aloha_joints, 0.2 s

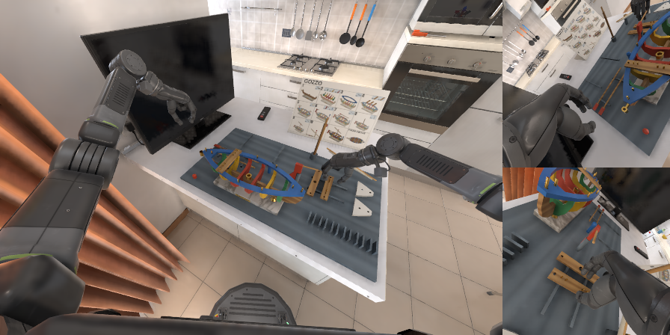R joints 74 58 -86 80 113 -54 -54, 509 -300 968, -1 0 -100, 45 89 0, 33, tips 15 22 125, 24 71 125, 6 71 126, -9 40 66, -21 39 60. L joints 77 28 -33 44 71 -89 -49, 638 288 1134, 0 0 -100, -59 81 0, 25, tips 15 -27 124, 24 -66 125, 6 -67 125, -10 -41 66, -21 -39 60. Torso joints 394. Base. Head 3 47. Camera 73 3 1486, 68 3 -73, 5 -100 0
[1.350, 0.483, -0.569, 0.760, 1.239, -1.558, -0.848, 0.26, 0.015, -0.027, 0.124, 0.024, -0.066, 0.125, 0.006, -0.067, 0.125, -0.010, -0.041, 0.066, -0.021, -0.039, 0.060, 1.292, 1.021, -1.502, 1.397, 1.975, -0.934, -0.937, 0.34, 0.015, 0.022, 0.125, 0.024, 0.071, 0.125, 0.006, 0.071, 0.126, -0.009, 0.040, 0.066, -0.021, 0.039, 0.060, 0.394, 0.000, 0.000, 0.000, 0.050, 0.819]

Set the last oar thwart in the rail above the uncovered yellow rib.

[1.349, 0.485, -0.569, 0.763, 1.240, -1.559, -0.846, 0.26, 0.015, -0.027, 0.124, 0.024, -0.066, 0.125, 0.006, -0.067, 0.125, -0.010, -0.041, 0.066, -0.021, -0.039, 0.060, 1.243, 1.003, -1.505, 1.370, 1.977, -0.890, -0.974, 0.34, 0.015, 0.023, 0.125, 0.024, 0.071, 0.125, 0.006, 0.071, 0.126, -0.010, 0.039, 0.066, -0.021, 0.039, 0.060, 0.394, 0.000, 0.000, 0.000, 0.048, 0.818]
